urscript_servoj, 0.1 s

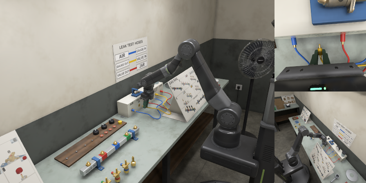R joints -6 41 80 -1 46 6, 639 -7 55, 21 1 -98, 2 -100 0, 13. Torso joints 390. Base. Camera -152 1134 742, 56 -74 -38, -81 -59 -5
servoj([-0.1055, 0.7237, 1.4045, -0.0201, 0.8011, 0.1015])
rq_move(224)
set_torso([0.390])
set_base([0.000, 0.000, 0.0000])

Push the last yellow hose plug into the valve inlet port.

servoj([-0.1049, 0.7440, 1.3838, -0.0336, 0.7921, 0.1262])
rq_move(254)
set_base([0.000, 0.000, 0.0002])
